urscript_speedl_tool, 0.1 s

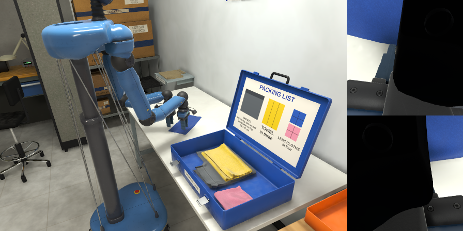R 21 794 1470, 2 100 3, 43 -3 90, 33. L -82 793 1522, 1 100 3, -44 3 -90, 33. Base. Camera 850, -3 43 90, 100 7 0

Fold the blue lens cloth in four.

speedl(in_tool([-0.003, -0.016, 0.073, 0.00, 0.00, 0.07]), a=5) # right
rq_move(166) # right
speedl(in_tool([0.006, 0.010, 0.079, 0.00, 0.00, 0.07]), a=5) # left
rq_move(166) # left
set_base([0.000, 0.000, 0.00])
